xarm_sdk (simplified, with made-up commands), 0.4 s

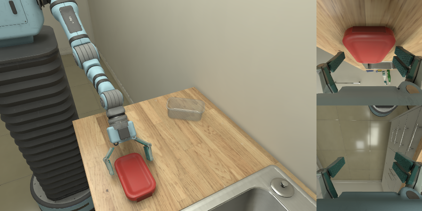R 553 -212 216, 0 0 -100, 0 100 0, 120. L 648 270 24, 66 0 -75, 0 100 0, 120. Camera 1077 155 621, -71 35 -62, 44 90 1
right.set_servo_cartesian([552.8, -211.9, 216.2, -180.0, 0.0, -180.0])
right.set_gripper_position(850)
left.set_servo_cartesian([648.4, 270.3, 24.1, -179.7, 41.5, -179.7])
left.set_gripper_position(850)

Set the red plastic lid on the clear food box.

right.set_servo_cartesian([552.9, -211.9, 216.1, -180.0, -0.1, -180.0])
left.set_servo_cartesian([648.6, 270.6, 24.4, -179.8, 41.5, -179.7])
left.set_gripper_position(644)
